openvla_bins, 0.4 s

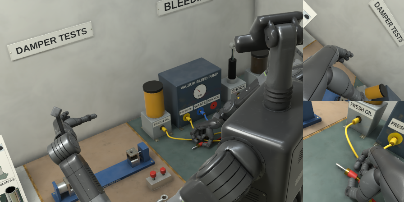R 209 191 1736, -20 95 24, -75 -31 58, 12, tips 18 28 106, 18 66 108, 6 44 74, -10 40 66, -21 39 60. L -236 49 1314, 50 -36 79, 85 1 -53, 96, tips 15 12 123, 21 -106 124, 4 -106 125, -13 -107 122, -28 -104 102. Base. Camera 1124, -8 -83 -54

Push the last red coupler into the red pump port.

128 129 128 128 128 128 31 128 128 128 128 128 128 128 128 128 128 128 128 128 128 128 128 128 128 128 128 128 255 128 128 128 128 128 128 128 128 128 128 128 128 128 128 128 128 128 128
